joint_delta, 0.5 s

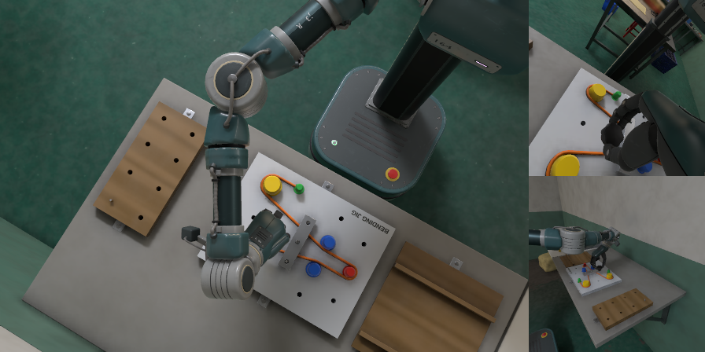R joints 81 25 -89 55 108 -111 -139, 557 -148 104, 1 0 -100, -99 14 -1, 28, tips 15 25 124, 24 68 125, 6 68 125, -10 43 56, -22 42 51. Torso joints 693. Base. Camera 622 -97 1184, -16 -9 -98, -50 87 0

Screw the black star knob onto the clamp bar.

R551438390554512512376485t502516496i499492498m500493498r500500500l501500500 B500500500
